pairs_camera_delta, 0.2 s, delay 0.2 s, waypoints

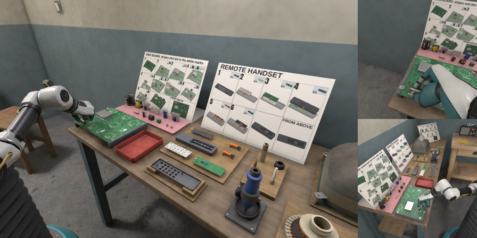R -436 0 871, -36 63 69, 64 -37 67, 2, tips 16 34 124, 16 59 126, 6 44 68, -10 41 60, -22 40 54. Base. Camera 465, 0 -88 -48

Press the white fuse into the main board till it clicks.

position x=+0 y=-7 z=-4 grip=+2 thumb thumb_x=-1 thumb_y=-1 thumb_z=+1 index index_x=+0 index_y=+3 index_z=-1 middle middle_x=+0 middle_y=+0 middle_z=+4 ring ring_x=+0 ring_y=-1 ring_z=+3 little little_x=+0 little_y=+0 little_z=+0 | base forward=+0 left=+0 turn_left=+0.1
